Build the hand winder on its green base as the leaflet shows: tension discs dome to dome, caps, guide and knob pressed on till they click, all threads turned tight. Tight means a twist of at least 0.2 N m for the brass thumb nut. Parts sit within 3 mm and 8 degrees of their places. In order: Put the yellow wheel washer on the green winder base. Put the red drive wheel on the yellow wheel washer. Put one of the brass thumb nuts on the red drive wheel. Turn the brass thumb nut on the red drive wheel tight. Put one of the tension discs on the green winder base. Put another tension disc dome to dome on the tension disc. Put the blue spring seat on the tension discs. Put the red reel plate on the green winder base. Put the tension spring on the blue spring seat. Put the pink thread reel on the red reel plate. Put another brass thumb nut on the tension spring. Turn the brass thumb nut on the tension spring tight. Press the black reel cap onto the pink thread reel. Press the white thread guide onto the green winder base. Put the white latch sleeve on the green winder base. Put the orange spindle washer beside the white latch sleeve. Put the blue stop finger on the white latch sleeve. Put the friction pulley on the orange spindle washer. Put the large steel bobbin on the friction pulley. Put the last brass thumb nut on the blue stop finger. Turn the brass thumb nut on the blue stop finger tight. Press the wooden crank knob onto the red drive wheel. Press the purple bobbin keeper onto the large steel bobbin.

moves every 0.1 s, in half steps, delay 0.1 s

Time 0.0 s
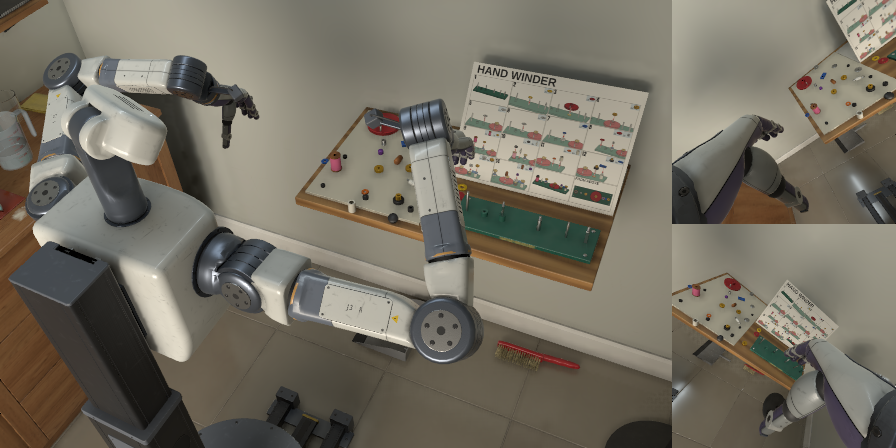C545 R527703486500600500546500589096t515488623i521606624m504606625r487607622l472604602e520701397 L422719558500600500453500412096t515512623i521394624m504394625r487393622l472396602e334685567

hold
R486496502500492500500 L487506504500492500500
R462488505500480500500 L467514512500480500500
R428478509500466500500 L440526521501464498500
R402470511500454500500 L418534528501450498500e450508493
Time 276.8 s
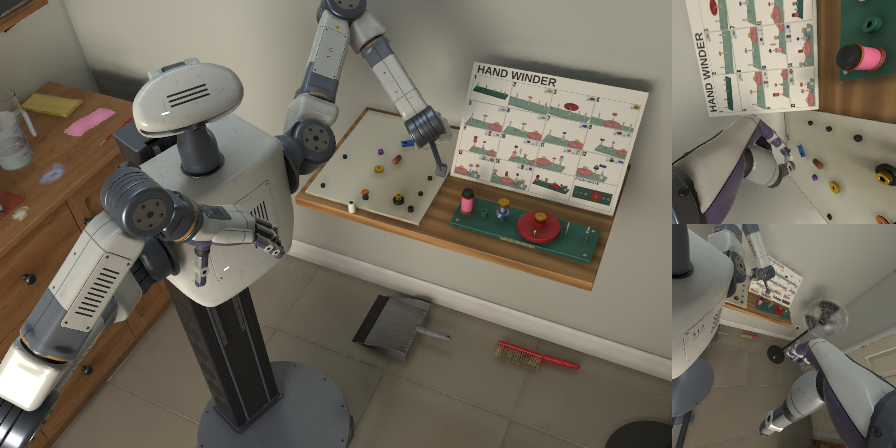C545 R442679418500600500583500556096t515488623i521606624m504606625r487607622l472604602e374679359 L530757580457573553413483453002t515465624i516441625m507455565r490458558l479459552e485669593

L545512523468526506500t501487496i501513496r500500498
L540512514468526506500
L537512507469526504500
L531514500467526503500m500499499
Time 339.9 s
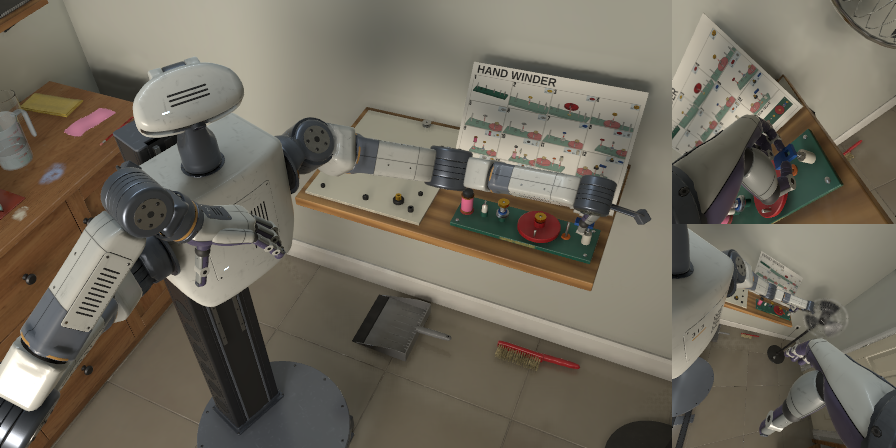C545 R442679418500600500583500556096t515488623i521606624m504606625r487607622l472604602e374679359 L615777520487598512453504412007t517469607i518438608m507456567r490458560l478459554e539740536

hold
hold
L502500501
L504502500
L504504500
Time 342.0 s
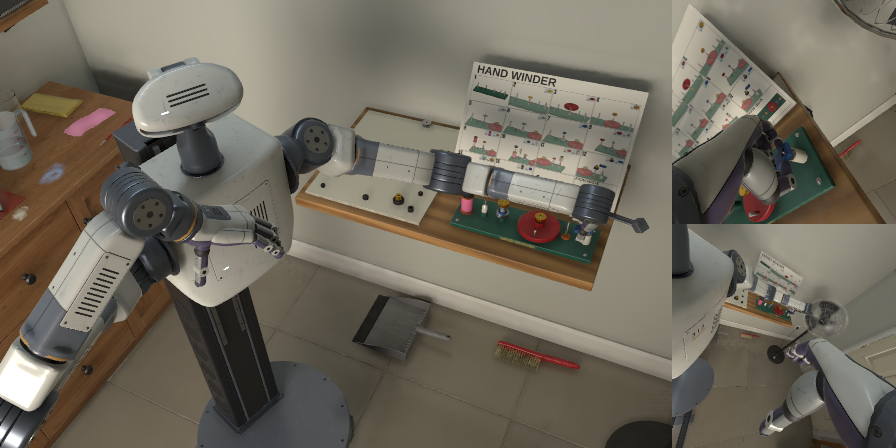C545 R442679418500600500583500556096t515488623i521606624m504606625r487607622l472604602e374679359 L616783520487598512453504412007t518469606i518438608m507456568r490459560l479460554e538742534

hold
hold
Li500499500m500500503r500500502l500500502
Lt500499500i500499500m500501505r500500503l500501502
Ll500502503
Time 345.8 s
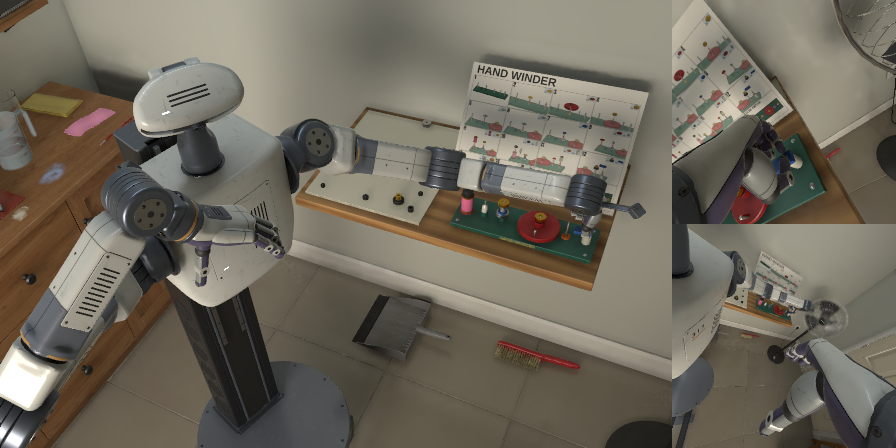C545 R442679418500600500583500556096t515488623i521606624m504606625r487607622l472604602e374679359 L618781518500600500453500411001t517465606i518441608m507457574r490460566l478461560e536744540

L502502496
L502504496
L504504497
L504504500
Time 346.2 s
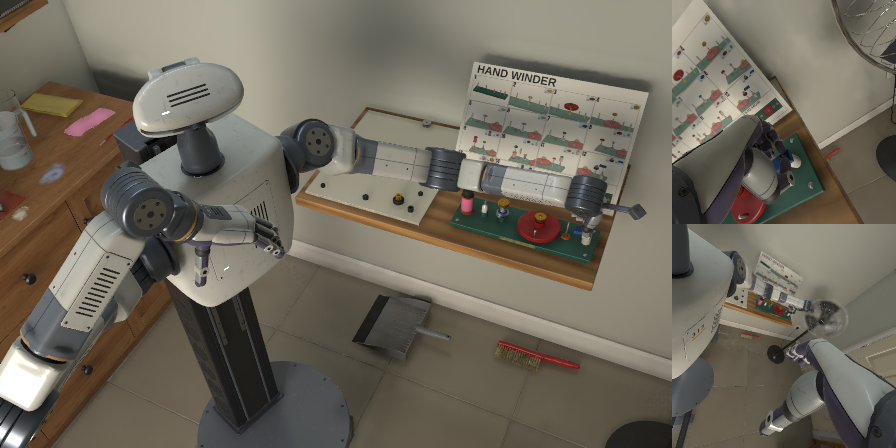C545 R442679418500600500583500556096t515488623i521606624m504606625r487607622l472604602e374679359 L619781518500600500454500411001t518465606i518441608m507457574r490460566l478461560e536744539

L504504502
L503504504
L500504504
L500504504
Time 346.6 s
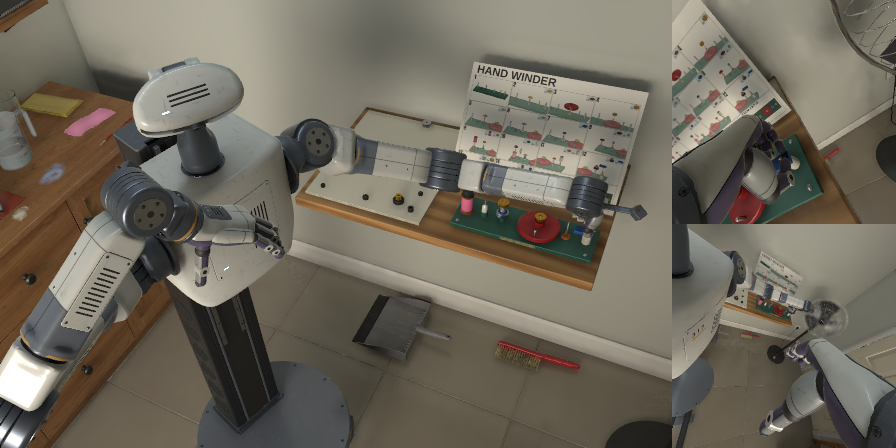C545 R442679418500600500583500556096t515488623i521606624m504606625r487607622l472604602e374679359 L619782518500600500453500411001t518465606i518441608m507457574r490460566l478461560e536744539

L498504504
L496506503
hold
L496504500t500500501
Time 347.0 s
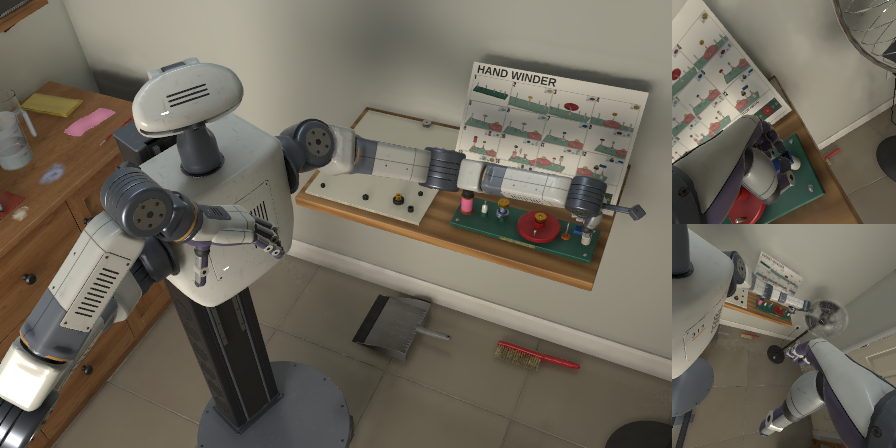C545 R442679418500600500583500556096t515488623i521606624m504606625r487607622l472604602e374679359 L619782519501600500453500411001t518465606i518442607m507457574r490460566l478461560e536744539

L496504498
L499504497
L502504496i500499501
Lt499500500
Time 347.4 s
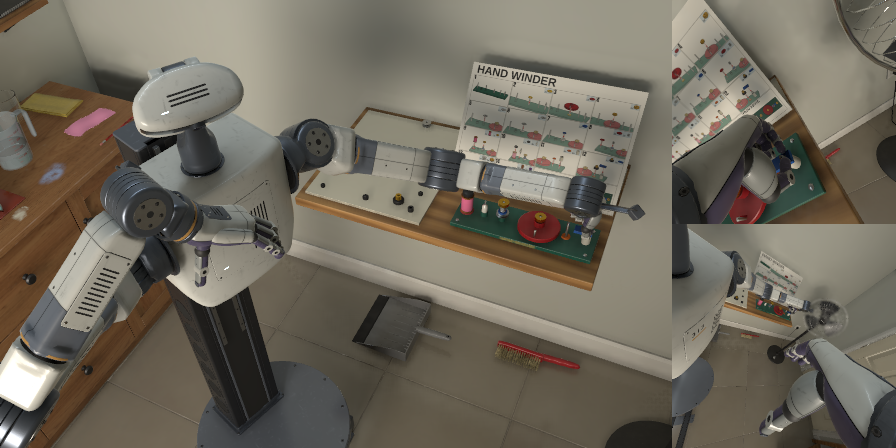C545 R442679418500600500583500556096t515488623i521606624m504606625r487607622l472604602e374679359 L619782519501600500454500411000t518465606i518441607m507457574r490460566l478461560e536744540

hold
hold
Li499499501
L500498500
L500488500t500501501
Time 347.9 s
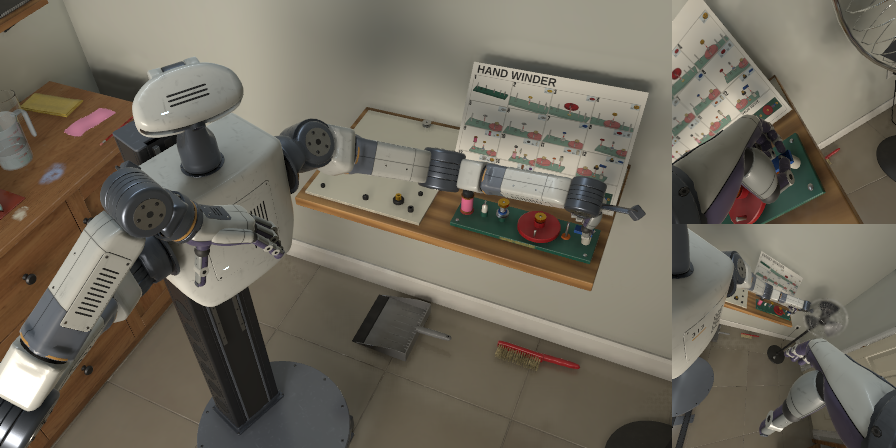C545 R442679418500600500583500556096t515488623i521606624m504606625r487607622l472604602e374679359 L619782519501600500454500411000t517464606i518441607m507457574r490460566l478461560e536744539

L501478498
L501474498
L500478500i500501500
hold
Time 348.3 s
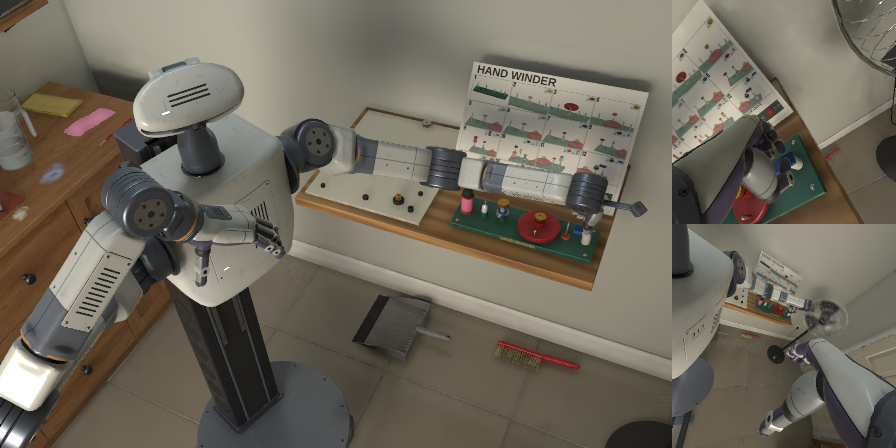C545 R442679418500600500583500556096t515488623i521606624m504606625r487607622l472604602e374679359 L619779518500600500454500411001t517465607i518440608m507457574r490460566l478461560e536743539

L500496500t500500499
hold
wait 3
Lt501504505i499494507m499500505
Lt500515514i499480515m498493525
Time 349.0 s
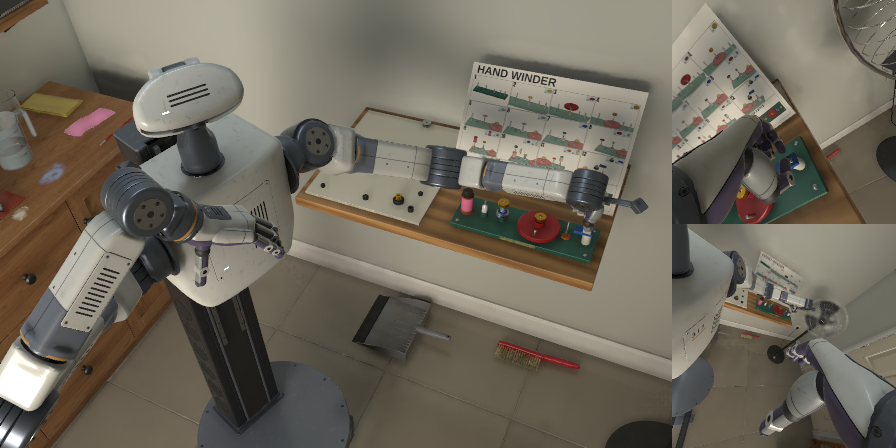C545 R442679418500600500583500556096t515488623i521606624m504606625r487607622l472604602e374679359 L619777518500600500454500411001t517465606i518441609m507457574r490460566l478461560e537743540

Lt501531518i501465516m498470545
Lt499539512i504463508m498450543
Li505474500m500447525
Lt497517499i505488499m503464507
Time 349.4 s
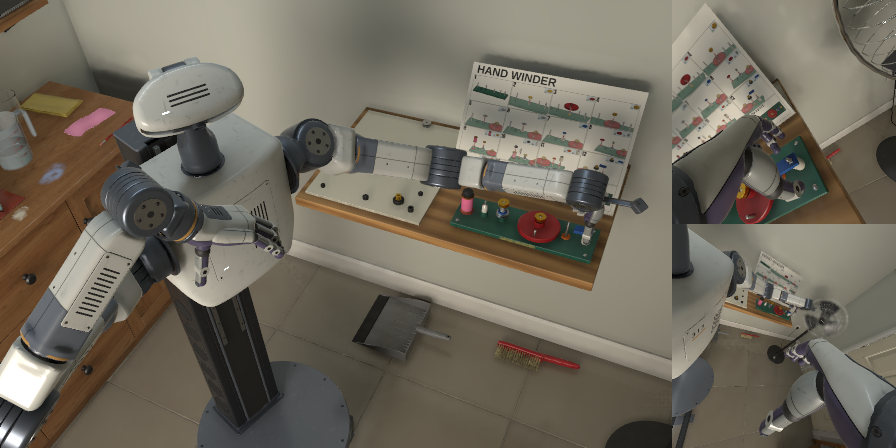C545 R442679418500600500583500556096t515488623i521606624m504606625r487607622l472604602e374679359 L619777518500600500454500411075t517501625i519402626m503420623r490460566l478461560e537743540

Lt498507498i503496499m502482500
Li502499500
hold
hold
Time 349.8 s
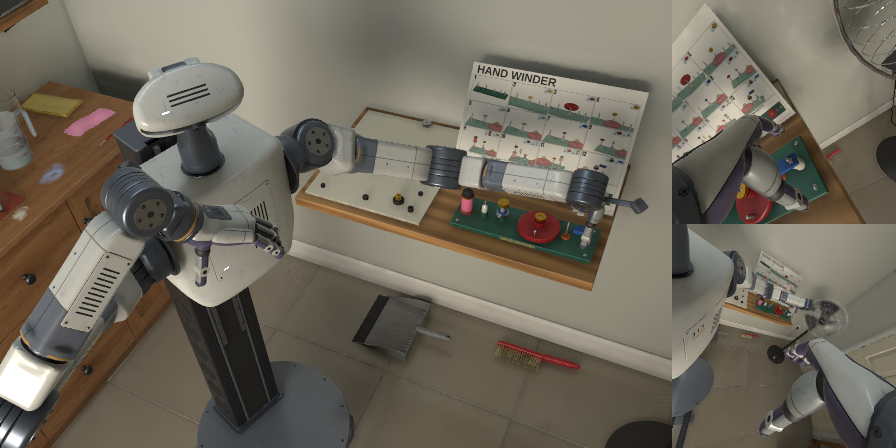C545 R442679418500600500583500556096t515488623i521606624m504606625r487607622l472604602e374679359 L619777518500600500454500411096t515512623i523396625m506394625r490460566l478461560e537743540

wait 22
L500496500
L500490500
L500482500
L497476501500498500500
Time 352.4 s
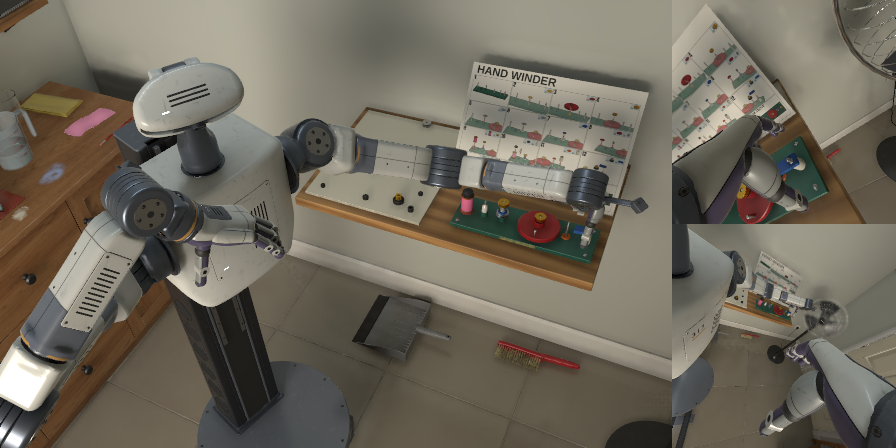C545 R442679418500600500583500556096t515488623i521606624m504606625r487607622l472604602e374679359 L619777518500600500454500411096t515512623i524394624m506394625r490460566l478461560e537743540

L484472510497492501500
L464474522496482500500
L439478541489472499500
L427484551486468497500e474478592
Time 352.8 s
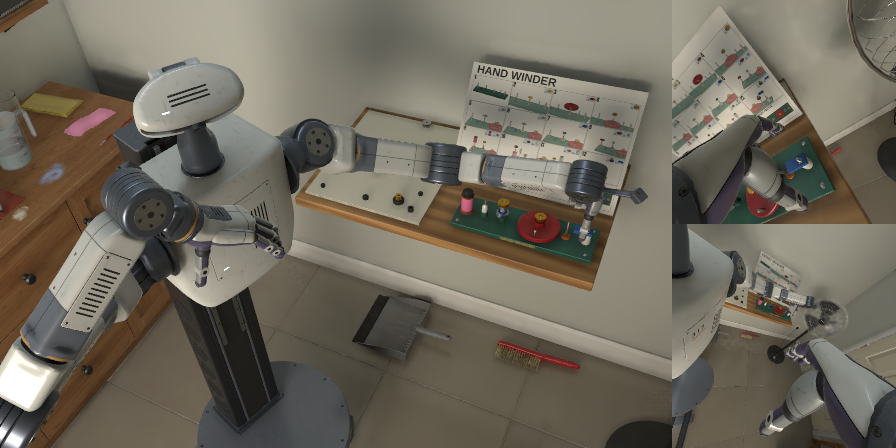C545 R442679418500600500583500556096t515488623i521606624m504606625r487607622l472604602e374679359 L616772520500600499458499409096t515512623i524394624m506394625r490460566l478461560e536742542

L447490538489478499500e484452588
L475494519e498442557
Le506450528
Le508452520
